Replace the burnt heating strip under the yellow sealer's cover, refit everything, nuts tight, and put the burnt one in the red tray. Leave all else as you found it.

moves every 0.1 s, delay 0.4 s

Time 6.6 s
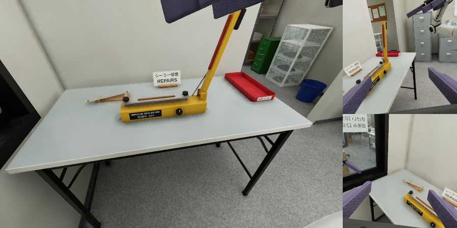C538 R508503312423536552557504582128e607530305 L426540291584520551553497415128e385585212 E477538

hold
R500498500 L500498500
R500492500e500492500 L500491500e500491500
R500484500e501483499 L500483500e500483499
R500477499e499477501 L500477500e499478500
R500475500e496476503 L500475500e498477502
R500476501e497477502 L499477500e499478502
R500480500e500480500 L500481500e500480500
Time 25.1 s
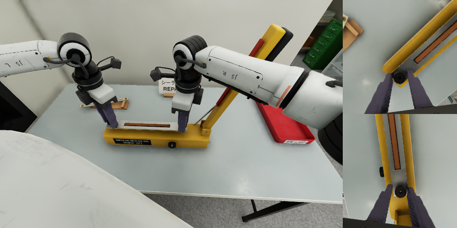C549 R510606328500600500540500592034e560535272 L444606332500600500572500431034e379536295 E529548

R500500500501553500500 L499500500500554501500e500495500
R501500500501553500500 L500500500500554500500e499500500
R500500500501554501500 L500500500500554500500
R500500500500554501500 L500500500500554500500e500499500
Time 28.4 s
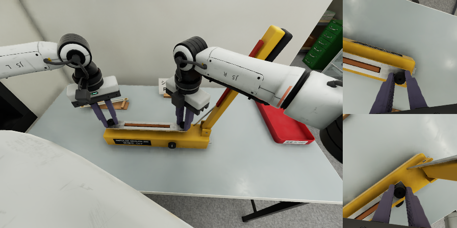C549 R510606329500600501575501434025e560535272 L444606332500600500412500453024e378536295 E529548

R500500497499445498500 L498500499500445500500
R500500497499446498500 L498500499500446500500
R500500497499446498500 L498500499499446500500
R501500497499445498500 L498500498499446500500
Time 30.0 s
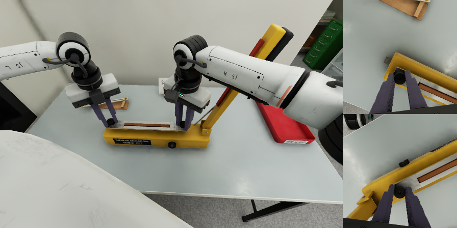C549 R509606328499600500422499562025e560535272 L444606332500600501586499551024e378538295 E529548

R499499499500468499509 L501500499499469500500
L501500499500489499500
L501500499500498499500
R500500500
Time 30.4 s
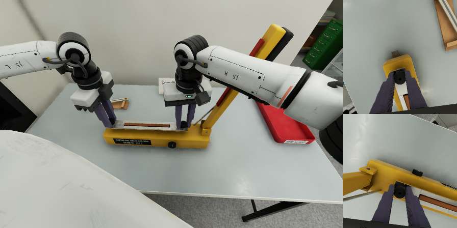C549 R510606328499600500403499475025e561535272 L444606332500600501510499599024e378538295 E529548

R501501500500500499500
hold
hold
hold
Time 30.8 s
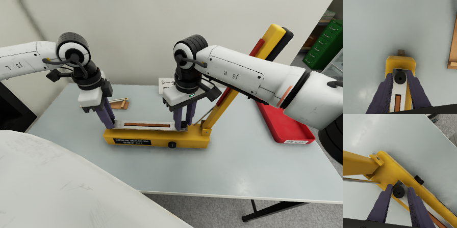C549 R509605328499600500414499448034e560535272 L444606332500600501482500598035e378538295 E529548

R500499500500523500500 L500500500500523500500
R500499500501546500500 L500500500500546500500
R500500500501554500500 L499500500500554500500
R500500500500554501500 L500500500500554500500e500496501
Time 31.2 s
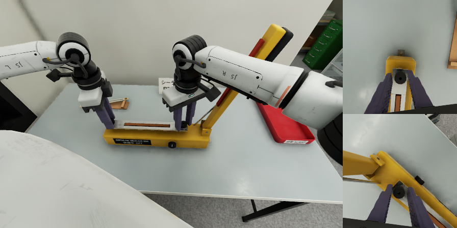C549 R510606328500600500414500448034e560535272 L444606332500600500482500598035e378538295 E529548

R500500500500554501500 L500500500500554500500
R500500500500554500500 L500500500501554500500
R500500500500554500500 L500500500501554500500
R500500500501555500500 L500500501500554500500
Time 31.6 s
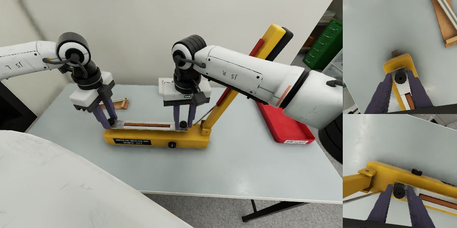C549 R510606328501600500400501500034e560535272 L444606332500600500536500593035e378539295 E529548

R501500500501555500500 L501500500500555500500
R500500500500554501500 L500500500500555500500
R500500501500554501500e501504500 L500500500500554500500
R500500501501554500500 L500500500500554500500e499499500
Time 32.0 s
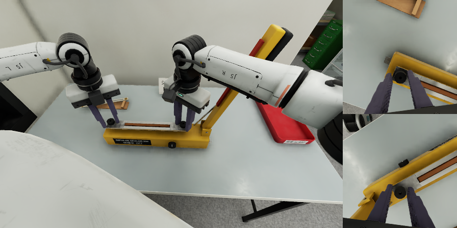C549 R510606328500600500432500573034e560535272 L444606332500600500593500538035e378539295 E529548

R500500500501554500500 L500500500500554500500
R500500499500554500500 L500500500500554500500
R500500500500555500500 L500500500500554500500
R500500500501555500500 L500500500500554500500
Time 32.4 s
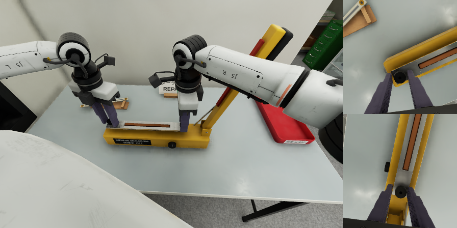C549 R510606328500600500507500600034e560535272 L444606332500600500590500457035e378537295 E529548

R500500500501554501500 L500500500500555500500
R500500500500554501500 L500500500500555500500
R500500500500554500500 L500500500500554500500e500501500
R499500500500554500500 L500500500500554500500
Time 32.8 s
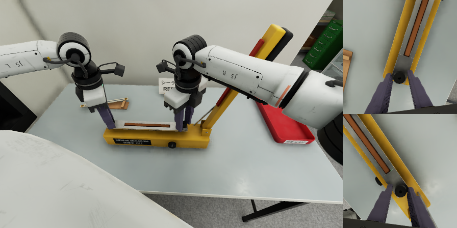C549 R510606328500600500578500562034e560535273 L444606332500600500531500405035e378537295 E529548

R500500500501554500500 L500500500500554500500
R500500500501555500500 L500500500500554500500e499501500
R500500500500555500500 L500500500500554500500
R500500500500554500500 L500500500500554500500
